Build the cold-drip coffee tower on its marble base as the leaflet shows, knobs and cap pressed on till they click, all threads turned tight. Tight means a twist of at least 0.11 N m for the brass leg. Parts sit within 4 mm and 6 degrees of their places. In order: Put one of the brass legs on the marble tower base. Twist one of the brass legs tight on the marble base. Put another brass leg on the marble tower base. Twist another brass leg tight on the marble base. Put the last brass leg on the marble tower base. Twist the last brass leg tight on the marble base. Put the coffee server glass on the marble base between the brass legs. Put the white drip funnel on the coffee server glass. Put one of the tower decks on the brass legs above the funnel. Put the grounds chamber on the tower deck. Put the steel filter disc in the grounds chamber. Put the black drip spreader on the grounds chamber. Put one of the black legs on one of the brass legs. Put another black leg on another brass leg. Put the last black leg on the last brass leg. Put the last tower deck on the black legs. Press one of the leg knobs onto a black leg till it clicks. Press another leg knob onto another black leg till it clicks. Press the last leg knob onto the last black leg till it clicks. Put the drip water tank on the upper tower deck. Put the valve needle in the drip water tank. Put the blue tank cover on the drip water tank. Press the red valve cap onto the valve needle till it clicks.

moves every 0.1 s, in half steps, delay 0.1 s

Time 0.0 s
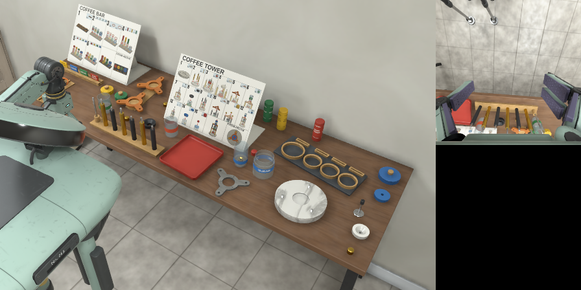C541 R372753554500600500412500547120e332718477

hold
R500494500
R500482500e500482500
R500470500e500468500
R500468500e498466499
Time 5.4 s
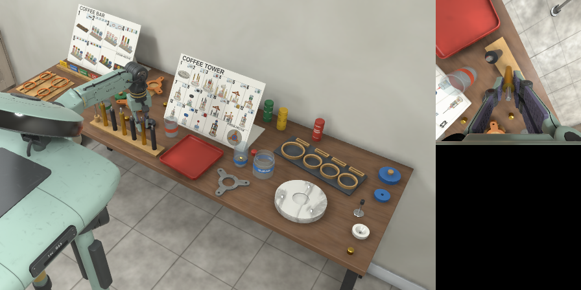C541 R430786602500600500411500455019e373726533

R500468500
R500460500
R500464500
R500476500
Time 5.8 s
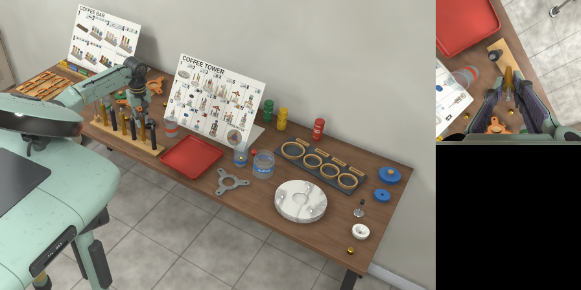C541 R430778602500600500411500455018e373724532

hold
hold
hold
R500488500e504488499
R501474496e504478495
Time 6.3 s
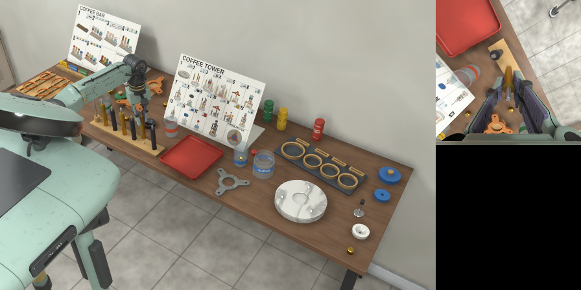C541 R430777602500600500411500455018e374723532

R504456482
R508448465500502500500
R512450441500504500500
R517460417
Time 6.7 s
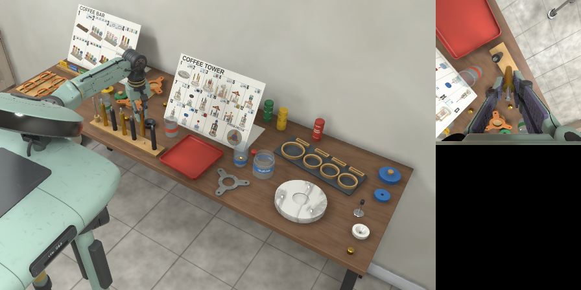C541 R431768597500600501410500456018e371717529

R519474405497504501500e461472464
R520486401497506501500e465474465
R521496399498506499500e467488472
R522500398498506499500e468514483
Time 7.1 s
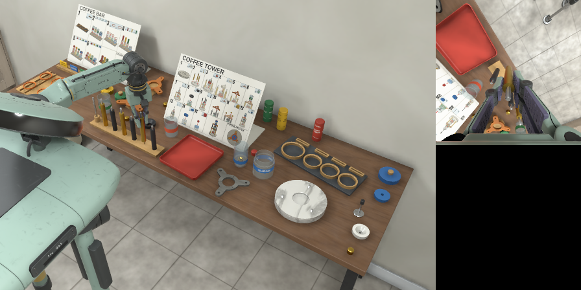C541 R435763579499600501409500459018e365712523

R523502400496506499500e473524491
R527504399496506499500e482508490
R532506399498506499500
R535506402498506499500
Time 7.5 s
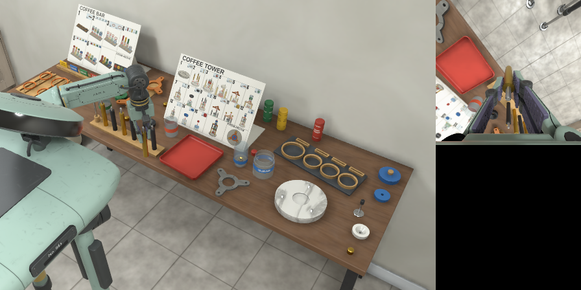C541 R441764555500600501407500463018e359713519

R539504403498508499500
R543504403498508499500e516502514
R546504406498506499500e527516528
R550506409498506499500e537506529
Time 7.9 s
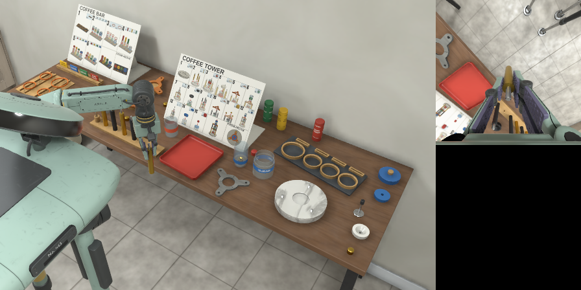C541 R449765534500600501405500468018e362713521

R553506410498508499500e546486526
R556504409498508499500e560494535
R557504412498506499500e571508545
R560506415498506499500e580504544
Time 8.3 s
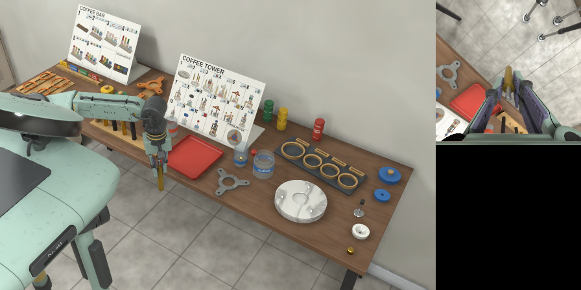C541 R461766514499600501404500473018e374712528

R562504415498506499500e595510544
R564504416498506499500e602502536
R563504418e607504532
R558504422499504497500e606508525
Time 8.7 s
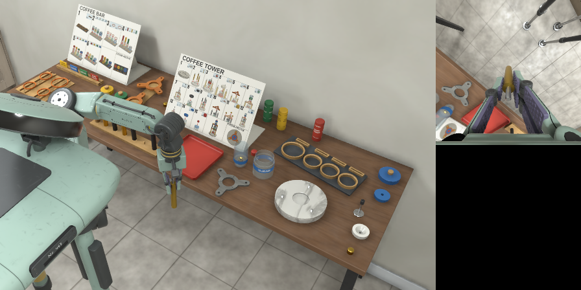C541 R474767497499600500403499477018e396712536

R549504434499504497500e590502513
R541502448
R527500465498502499500
R516500478
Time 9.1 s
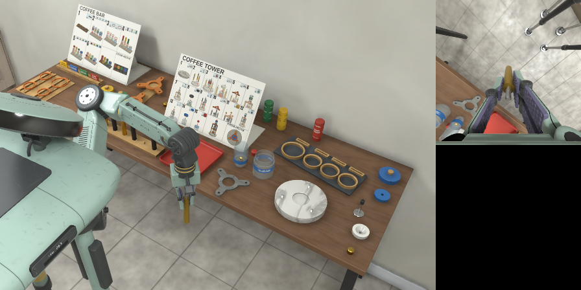C541 R483768483500600500402500479018e412711537

R507500492
R503500499500500500500
hold
hold
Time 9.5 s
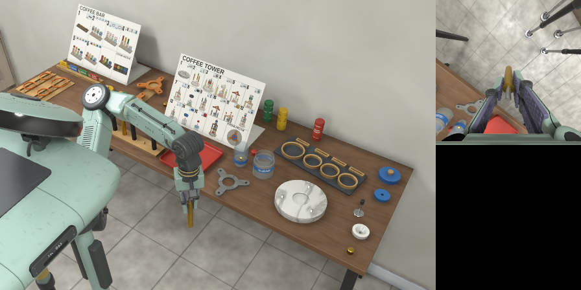C541 R485768482500600500402500480018e414711537

hold
B505499499
B515498498
B527496496
B537495495
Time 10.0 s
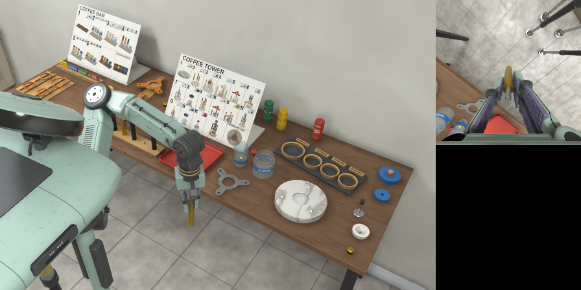C541 R487768484500600500402500480018e418711542

B545494493
B552493492
B559491491
B563491491
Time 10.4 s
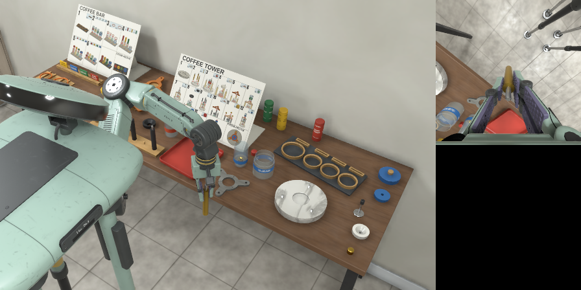C541 R501768499500600500402500482018e434711559

B567490490
B567490490
B565490491
B562491491
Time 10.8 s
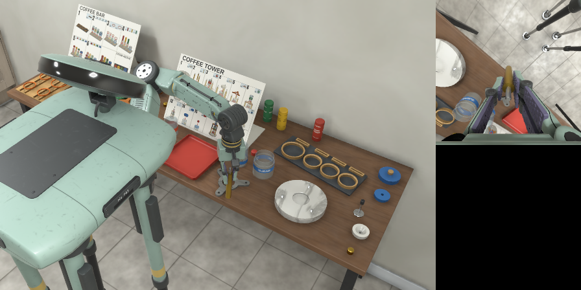C541 R522768519500600500401500485018e456711580

B559492491
B552493492
B546493493
B536495495
